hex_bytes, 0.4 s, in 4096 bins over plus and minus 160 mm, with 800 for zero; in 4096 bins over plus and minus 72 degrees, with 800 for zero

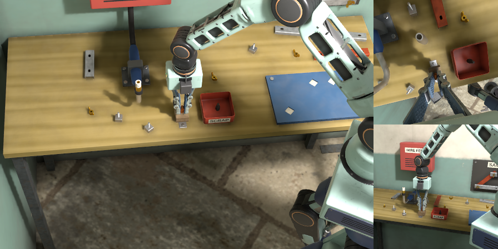R 51 1490 1074, 1 100 -1, 99 -1 13, 10. Camera 2342, 4 83 56, 100 -4 0

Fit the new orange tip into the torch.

7FE7F64937FF7F677CFFF
